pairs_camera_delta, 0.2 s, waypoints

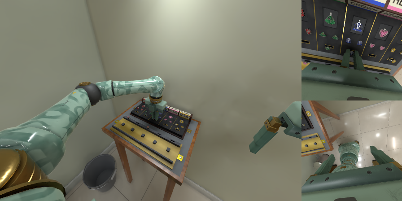R 294 126 208, 0 83 55, 84 30 -45, 110. L 26 100 598, 0 83 55, 84 30 -45, 13. Base. Head 32 34. Camera 434, 0 -83 -55

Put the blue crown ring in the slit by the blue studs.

R: position x=+0 y=+0 z=+0 | L: position x=-1 y=+1 z=+1 rotation rx=+0.0 ry=+0.3 rz=-0.4 grip=+10 | base forward=+0 left=+0 turn_left=+0.0
